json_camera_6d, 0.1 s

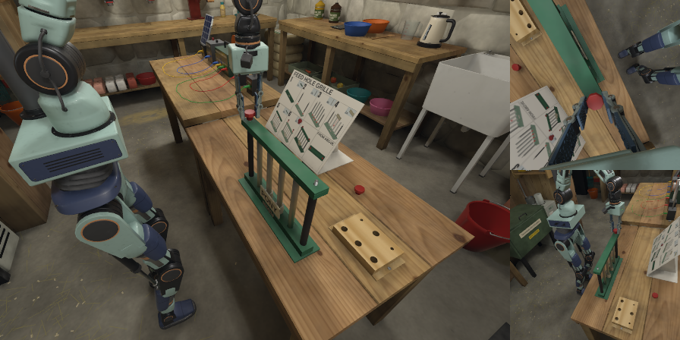R -16 -179 713, 1 76 65, -97 17 -18, 34. Base. Camera 621, -1 -76 -65
{"arm": {"position": [-0.016, -0.179, 0.713], "rotation": [0.246, 0.628, -0.739, -0.969, 0.167, -0.180], "gripper": 0.034}, "base": [0.000, 0.000, 0.000]}

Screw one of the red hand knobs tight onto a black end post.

{"arm": {"position": [-0.016, -0.177, 0.716], "rotation": [-0.213, 0.637, -0.741, -0.977, -0.132, 0.167], "gripper": 0.000}, "base": [0.000, 0.000, 0.000]}
